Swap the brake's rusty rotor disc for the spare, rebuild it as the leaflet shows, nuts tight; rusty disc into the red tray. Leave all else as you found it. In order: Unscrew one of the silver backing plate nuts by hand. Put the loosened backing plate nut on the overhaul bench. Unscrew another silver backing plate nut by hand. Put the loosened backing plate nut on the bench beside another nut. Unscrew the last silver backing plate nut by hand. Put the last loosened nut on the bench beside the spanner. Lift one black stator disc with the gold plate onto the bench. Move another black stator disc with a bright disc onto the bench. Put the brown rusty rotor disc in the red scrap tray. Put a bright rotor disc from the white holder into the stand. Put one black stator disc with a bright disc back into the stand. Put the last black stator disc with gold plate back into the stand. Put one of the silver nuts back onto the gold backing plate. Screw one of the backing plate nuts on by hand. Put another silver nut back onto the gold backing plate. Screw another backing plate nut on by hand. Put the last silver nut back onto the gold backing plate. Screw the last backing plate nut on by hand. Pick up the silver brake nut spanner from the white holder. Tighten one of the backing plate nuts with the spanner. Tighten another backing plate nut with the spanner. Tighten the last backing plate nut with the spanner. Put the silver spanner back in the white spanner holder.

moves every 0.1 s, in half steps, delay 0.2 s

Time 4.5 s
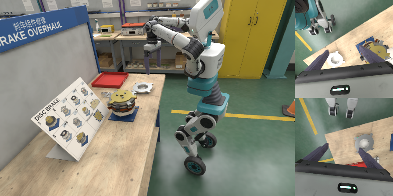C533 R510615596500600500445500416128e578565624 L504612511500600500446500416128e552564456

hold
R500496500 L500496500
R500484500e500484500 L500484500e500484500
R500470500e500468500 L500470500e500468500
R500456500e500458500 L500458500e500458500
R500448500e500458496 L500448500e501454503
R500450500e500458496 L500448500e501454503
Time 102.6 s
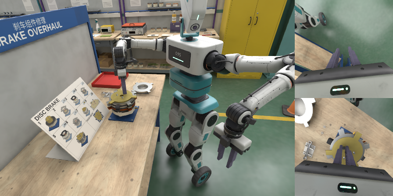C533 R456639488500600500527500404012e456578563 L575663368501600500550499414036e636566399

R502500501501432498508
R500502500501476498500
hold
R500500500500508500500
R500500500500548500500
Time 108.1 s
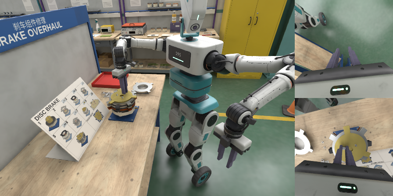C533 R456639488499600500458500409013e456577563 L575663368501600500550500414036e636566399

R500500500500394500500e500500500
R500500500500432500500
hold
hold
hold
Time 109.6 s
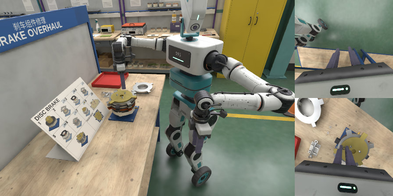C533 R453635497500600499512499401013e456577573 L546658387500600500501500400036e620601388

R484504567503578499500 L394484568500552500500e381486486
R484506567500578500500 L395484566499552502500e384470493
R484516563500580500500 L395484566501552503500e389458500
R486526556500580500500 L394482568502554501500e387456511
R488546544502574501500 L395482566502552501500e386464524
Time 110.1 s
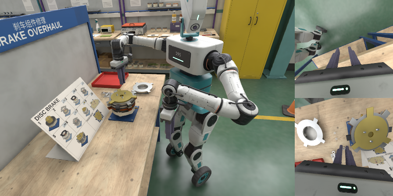C533 R449636518500600500437500423013e461578593 L514653408501600499449500414036e580604385

R491562532500568500500 L395484566501552503500e391478536
R495574520500562500500 L395484566501552503500e394484547
R496580514500556500500 L395484566501552503500
R498582508500550500500 L393484565501552503500
R499582502500546500500 L393484565501552503500
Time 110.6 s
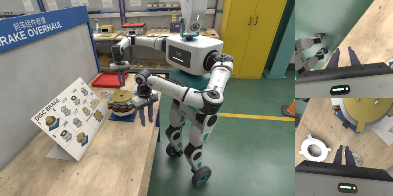C533 R447649527500600500404500472013e464583600 L489649424501600500416501445036e555597394

R500572500499538502500 L395484566501552503500
R500558500499528502500 L396484564501552503500
R500546500499520502500e498506496 L402484561501548503500
R499538497500516500500e498504496 L411486554501544503500
R499526497 L433492540501532503500
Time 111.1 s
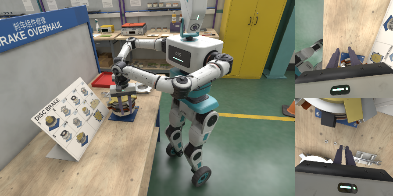C533 R446669528500600501401500511013e464590600 L460644443501600500400501492036e529591417

R500520500500502500500 L457496526499520502500
R500512500 L478500510499510502500
hold
L498500499501500503500
hold
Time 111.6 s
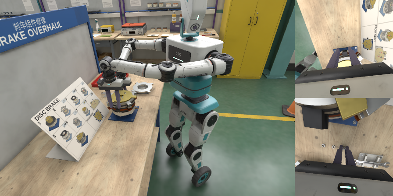C533 R446676528500600500402500518013e463591598 L445642453501600499402501519036e518584441

hold
R500500500500500500524
hold
hold
hold
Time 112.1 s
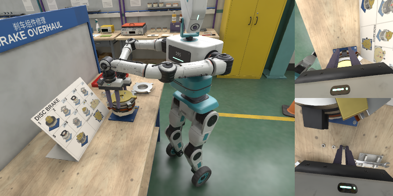C533 R446676528500600500402500518013e463591598 L445642453500600500402500519036e519585440

hold
hold
R500498500
R502482501 L501504503
R503460499 L501508510
R512434484 L502510513
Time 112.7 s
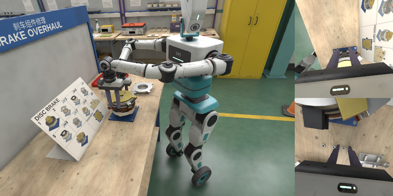C533 R446676528500600501402500518037e463591598 L445642453500600500402500519036e519585440

R522416466 L502512513
R532408454 L503512511
R536408447 L503510511
R533420452 L503508511
R526438459e489470463 L503510511501500498500
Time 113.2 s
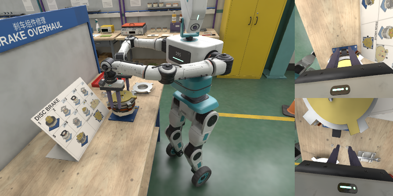C533 R451655520499600500402499518037e462586595 L446645456500600500402500519036e519587440

R514470460e490478462 L499508509
R505498459 L500506507
R501514466 L500506504
R498516476498500499464 L500504504500500500464
R497512489 L500502504
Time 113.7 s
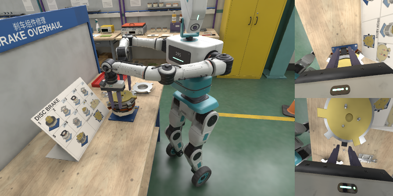C533 R456646507500600501402499518037e458580582 L446647458501600500402501519036e518588440

R498506496
hold
hold
R501502498500500500500 L500500500
hold
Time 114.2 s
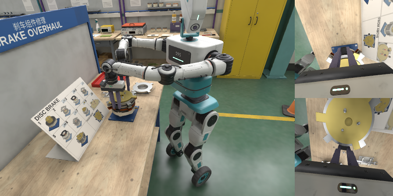C533 R455648506500600500402500518024e457580581 L446648459501600500402501519024e518588441

hold
R500488500 L500486500
R500472500 L500472500
R500452500 L500452500
R500442500 L500440500
R502448501 L500446500
R503460499 L502460501
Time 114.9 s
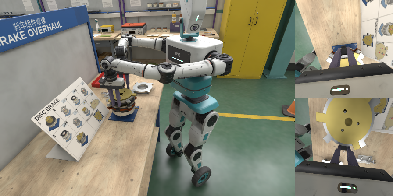C533 R455640506500600500402500518024e458577581 L446640459501600500402501519024e518584442

R501476498 L500476500
hold
R502494501 L502494501
hold
hold
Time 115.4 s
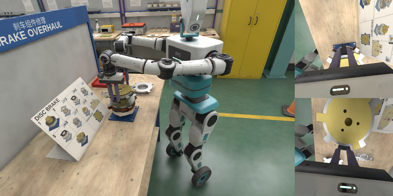C533 R455635506500600500402500519024e458576580 L446636458501600500402501519024e518582443

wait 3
L503492499
hold
hold
L502494501
hold
R504494493 L504494493
R506494478 L508494479
R510494459 L511494460e512494463
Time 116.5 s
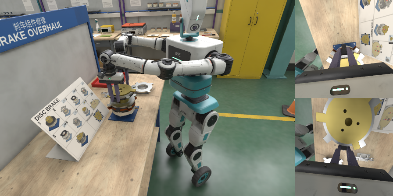C533 R455635506500600500402500518024e458576581 L446635458501600500402501519024e518582442

R515494439 L514494441
R518494420 L518492420
R520494405 L522494406
R524494396 L525494397
R525494394 L526494395
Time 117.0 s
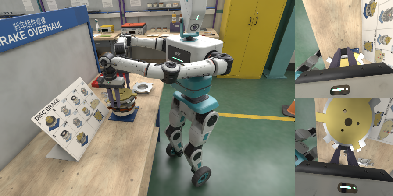C533 R458635490500600501402500519024e456575567 L449635443500600500402500519024e521582432

R525494394e523490400 L526494395
R522496395e531492398 L524494396
R520506398e536502405 L523504400500498500500
R519522407e539512414 L522522406
R516546424 L518546425
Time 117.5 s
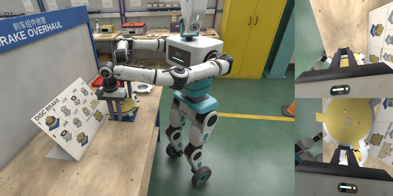C533 R464636461501600501402501519024e461574538 L455636414500600500402500519024e528582418

R512570444 L513568445
R506588469 L508586470
R503596488 L504594489
R501592498 L503590499
R499580502 L501578503
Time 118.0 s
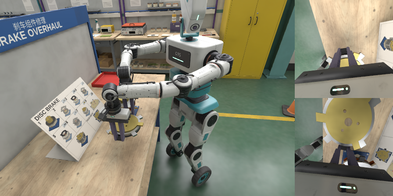C533 R467655445500600501402500518024e469582520 L458655398500600500402500519024e532590413

R499562502 L501560503
R500542500 L502542501
R502528501 L503526502
R502518501 L503518502
R499510502 L501508503
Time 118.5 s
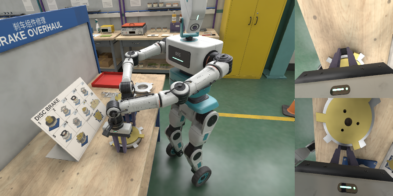C533 R467674445501600501402500518024e470593519 L458674398500600500402500518024e531600416

L502500501
hold
hold
R500494500 L500494500
hold
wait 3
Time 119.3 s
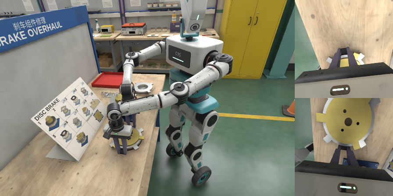C533 R467676445500600500402500518024e470595519 L458676398500600500402500518024e530601417

hold
hold
hold
R502498501500500500512 L502498501500500500512
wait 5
R499498502 L500498500
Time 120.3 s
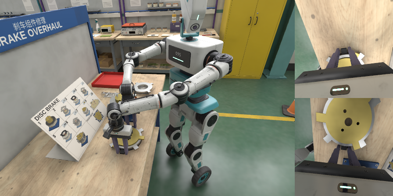C533 R467676445500600500402500518036e470595519 L458676398500600500402500518036e530601417

R499480502 L500480500
R500456500499500502500 L500456500
R502422501 L501422498
R501396503 L501398498
R500382504 L501384498
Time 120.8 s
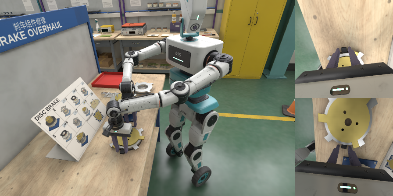C533 R467671445500600500402500518036e470592520 L458671398500600500402500518036e531600416

R498382511 L500382504
R496390530 L495388525
R490406557 L489404551
R482440587 L481438584
R476472609 L477470607e478486529
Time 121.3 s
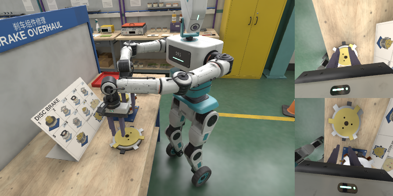C533 R467641448499600500402499518036e467577524 L458642399500600500402500518036e531586415

R476492618 L474492617e477494535
R476498620 L476498618
R476502620 L477500619
R476502620 L476500618
R477504611 L475502610
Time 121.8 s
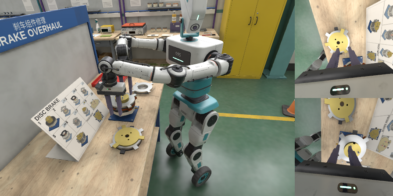C533 R461633477499600499402499518036e458573552 L452633427500600500402500518036e525582423

R479512599 L479510599
R486538573 L485536574
R490562545e504524544 L490562550
R494574518e501524519 L495574525
R497572501 L499572509
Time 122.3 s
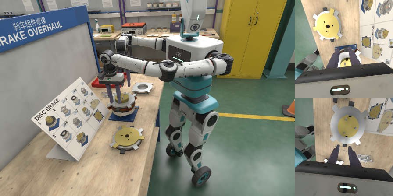C533 R456638505499600499402499518036e458578581 L447638456500600500402500518036e518586440

R499556495 L501554503
R500534496500500500464 L501534503500500500464
R501514498 L502514501
R500504500
hold
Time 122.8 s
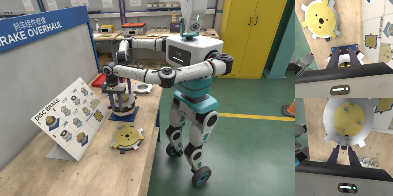C533 R456652506500600500402500518036e457583581 L447652459500600500402500518036e519592440

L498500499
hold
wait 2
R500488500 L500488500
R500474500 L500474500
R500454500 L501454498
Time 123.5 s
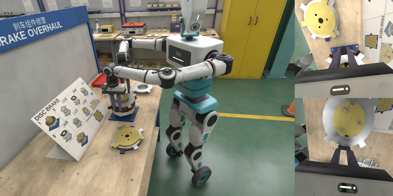C533 R456653506500600500402500518024e457583581 L447653459500600500402500518024e519593440

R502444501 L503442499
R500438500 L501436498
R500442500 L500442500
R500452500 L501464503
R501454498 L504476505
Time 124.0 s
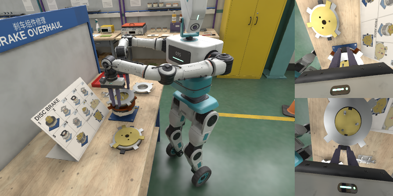C533 R455642506500600501402500518024e457579581 L446640458500600500402500518019e518585441

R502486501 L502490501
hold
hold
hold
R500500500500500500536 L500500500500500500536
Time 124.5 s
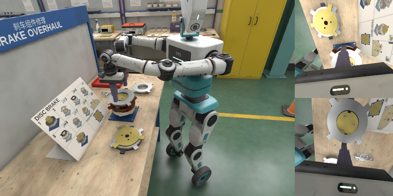C533 R455635506500600500402500518000e458576581 L446635459500600500402500518000e518583442

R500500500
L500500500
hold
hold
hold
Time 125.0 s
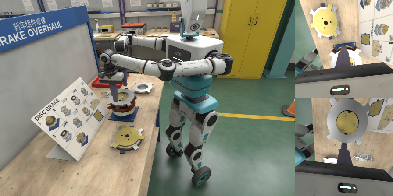C533 R455635506500600500402500518008e458576581 L447635459500600500402500518008e518583442

L500502500
R500508500506500497500 L499516497505500499500
R501518498515500495500 L499534497512500495500
R499526497516500496500 L499548497516500496500
R499528497514500496500 L498552499514502496500
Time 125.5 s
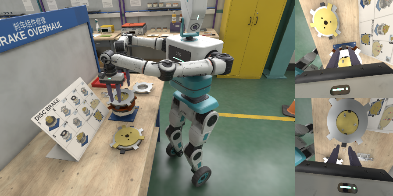C533 R455636506501600502402500518036e457577580 L447637459501600501402501518036e518584442

R502526501 L500542500508500498500
R502520501 L501528505
R500512500500500500500 L500514504
hold
L500500500
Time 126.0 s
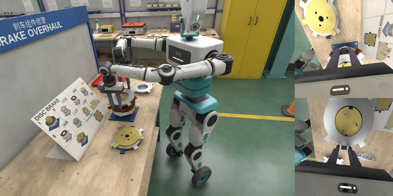C533 R456643506504599511402502518036e456579573 L447648459504599511402502519036e518590442

R500500500500500500464 L500500500500500500464
hold
hold
hold
hold
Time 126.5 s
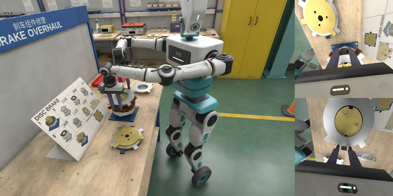C533 R456643506504599511402502518036e456579573 L447649459504599511402502518024e518590443

R502500501
hold
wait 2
R502502501497500501500 L500496500497500501500
R502506501493500500500 L502494501494500503500
R502506501489500503500 L502488501491500504500
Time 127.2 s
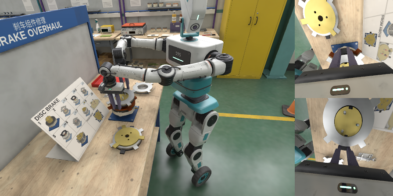C533 R455643506504599511402501519024e456579573 L447649459504599511402502519024e518590443

R502506501488500505500 L502484501488500505500
R500504500489500503500 L500484500490500506500
R500502500492500502500 L500488500492500502500
hold
L502494501
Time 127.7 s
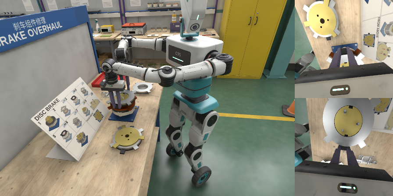C533 R455646506500600501402500518024e457581580 L447647459500600501402500518024e519590440

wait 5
R502494501
hold
hold
R500496500
hold
R500490500 L502490501
R502478501 L502478501
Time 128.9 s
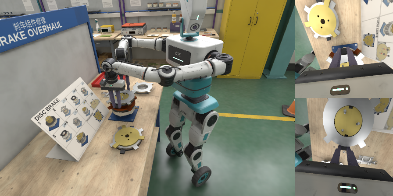C533 R455646506500600501402500518024e457581581 L446646459501600500402501519024e518590441

R502464501 L502464501
R502454501 L502456501
R500456500 L500454500
R500462500 L501462498
R500476500 L500476500
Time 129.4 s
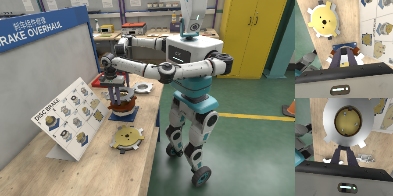C533 R456639506500600501402500519024e457579580 L447639459501600500402501519024e518586441

R502488501 L503490499
hold
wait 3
R500498500
hold
hold
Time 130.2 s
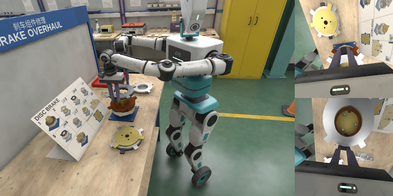C533 R456635506500600501402500518024e458577580 L447635459501600500402501519024e518584442

R502498501
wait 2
R503496488 L504496486
R507496472 L508496470
R513496450 L511496449
R516496433 L516496433
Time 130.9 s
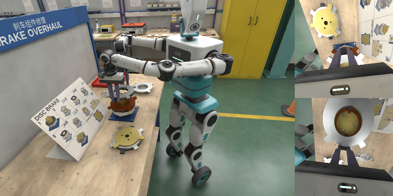C533 R456635505500600500402500518024e457577579 L447635458501600500402501519024e518584442

R519496416e498488420 L520496414e523500440
R520498403e503488407 L522496402e528498440
R522496395e510494399 L523494393e529498445
R524496396497500501500e517496399 L525496394500500500500e525498450
R524496396e525494401 L524494396e525494457
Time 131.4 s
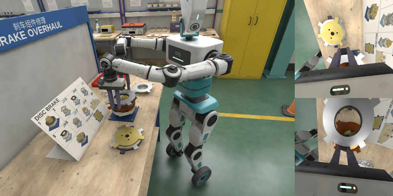C533 R459635485501600501402501518024e456575560 L450635438500600500402500519024e523585428

R522498399e531496402 L523496397e522492466
R520504405 L521504404e518492473
R518516413 L520516414
R515540430 L515538430
R511562449 L511560449
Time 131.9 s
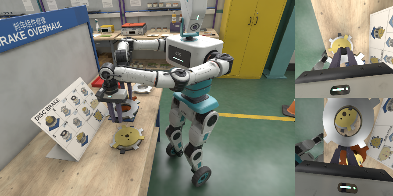C533 R465636457501600501402501518024e463575532 L456636410500600500402500519024e529584417

R505580471 L508578470498498499500
R502586489 L503584488
R501580498 L501580498
R502570501 L502570501
R502552501 L502552501
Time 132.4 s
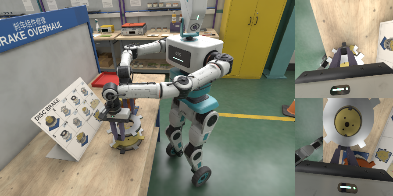C533 R467654445501600500402501518024e469584521 L458654398500600500402500518024e532592413

R500536500 L500536500
R499524502 L500522500
R501516503 L502516501
R501506503 L502508501
hold
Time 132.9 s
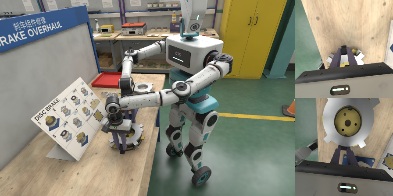C533 R467669445501600500402501518024e469592520 L458669398500600500402500518024e532600415

hold
R500496500 L500498500
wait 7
R500500500500500500512 L500500500500500500512
hold
hold
hold
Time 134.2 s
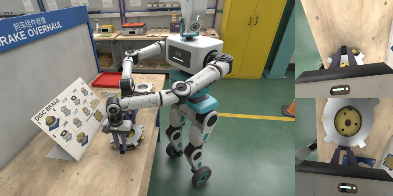C533 R467669445501600500402501518024e469592520 L458669398500600500402500518024e531600415

hold
hold
R502496501 L500494500
R501478503 L500478500
R499452502 L500452500
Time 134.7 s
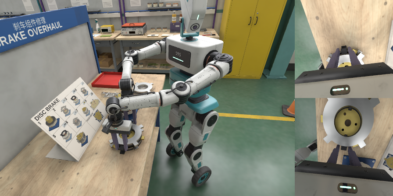C533 R467669445501600500402501518036e469592520 L458669398500600500402500518036e531600415

R499418502 L501418498
R501392505502498501500 L500390500502498501500
R495380516505494503500 L501380510503496502500
R485388533509488505500 L504390530509490505500
R465418565517476510500 L505420568522476510500
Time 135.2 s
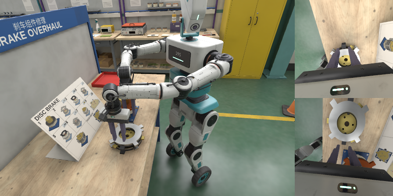C533 R467649446500600500401500517036e468583521 L458649398499600501402499517036e532592414

R448452594529466514500 L507452603534464517500e549530447
R437480612536458514500e485468538 L509482623543458518500e555556449
R433494619540456514500e488460541 L512498634548458516500
R432500620544456512500e497446540 L511502640550458513500
R434502621543456509500e500448537 L511500640554458511500
